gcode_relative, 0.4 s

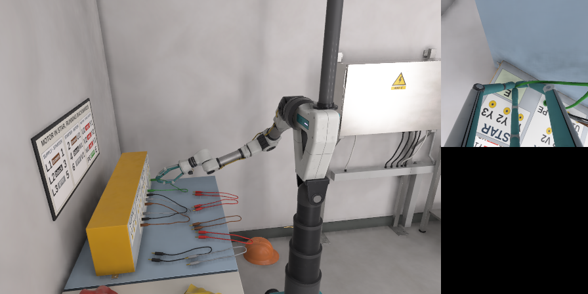R 675 -510 907, 92 1 -40, -1 100 0, 2, tips 0 -5 198, 6 5 199, -8 6 198. Base. Camera 477 1030 1675, -10 -93 -36, -99 11 -3

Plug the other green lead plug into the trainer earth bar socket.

G91 G1 X10.4 Y0.4 Z3.3 A0.0 B0.0 C0.0 S35.1
M100 (thumb) 0.0 1.5 -1.1
M100 (index) -1.1 -1.2 -0.8
M100 (middle) 1.4 -1.2 -1.2
